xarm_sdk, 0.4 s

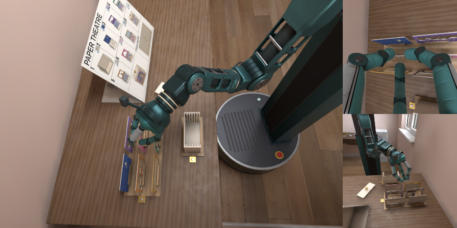R 612 186 185, 63 22 -74, -50 -61 -61, 19, tips 0 -18 153, 16 9 152, -15 9 152. Base. Camera 475 396 788, 3 -41 -91, -98 15 -10
arm.set_servo_cartesian([611.8, 186.1, 185.0, -140.5, -16.1, -52.1])
arm.set_gripper_position(111)
arm.move_thumb(0.0, -18.1, 152.7)
arm.move_index(15.6, 9.0, 152.0)
arm.move_middle(-15.3, 8.8, 152.1)
base.move(0.0, 0.0, 0.0)

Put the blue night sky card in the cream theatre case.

arm.set_servo_cartesian([611.9, 186.1, 176.6, -140.5, -16.1, -52.1])
arm.set_gripper_position(113)
arm.move_thumb(0.0, -18.3, 152.4)
arm.move_index(15.8, 9.2, 152.2)
arm.move_middle(-15.5, 9.1, 152.2)
